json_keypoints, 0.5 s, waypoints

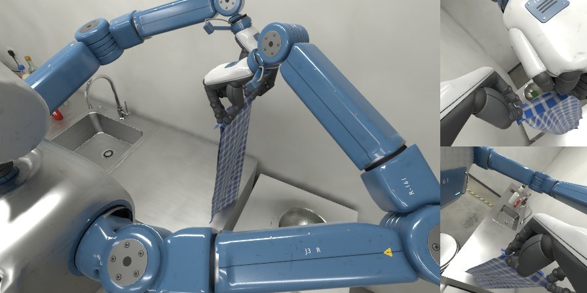R 503 -202 691, 2 2 -100, 10 99 2, 0, tips 19 46 176, 32 64 176, 4 66 176, -14 61 79, -31 60 72. L 660 -243 694, -2 0 -100, 11 99 0, 0, tips 25 -48 176, 33 -69 178, 8 -66 176, -14 -61 80, -31 -60 72. Camera -10 -437 1149, 63 29 -72, 45 -89 3
{"right": {"points": [501.4, -204.6, 811.2, 502.4, -211.9, 691.0, 504.5, -192.0, 691.5], "thumb": [19.0, 45.5, 175.6], "index": [31.7, 63.8, 175.8], "middle": [3.7, 65.6, 175.9], "ring": [-14.2, 60.7, 79.4], "little": [-31.1, 59.6, 72.1]}, "left": {"points": [662.6, -242.8, 813.5, 661.2, -233.2, 693.5, 659.1, -253.1, 693.6], "thumb": [24.6, -48.2, 175.6], "index": [32.9, -68.8, 177.7], "middle": [8.5, -66.0, 176.4], "ring": [-14.0, -61.3, 79.7], "little": [-31.2, -59.6, 72.0]}}

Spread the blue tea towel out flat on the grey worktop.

{"right": {"points": [495.6, -264.5, 771.8, 495.1, -272.6, 651.6, 496.7, -252.7, 651.9], "thumb": [24.9, 76.8, 164.5], "index": [29.1, 54.0, 171.4], "middle": [6.8, 55.2, 169.4], "ring": [-14.8, 60.6, 79.5], "little": [-30.3, 59.2, 72.5]}, "left": {"points": [652.5, -305.0, 774.3, 652.8, -296.1, 654.2, 651.2, -316.0, 654.4], "thumb": [24.9, -78.2, 164.2], "index": [28.9, -54.1, 170.7], "middle": [7.1, -54.7, 168.9], "ring": [-14.2, -61.6, 79.5], "little": [-30.6, -59.4, 72.3]}}
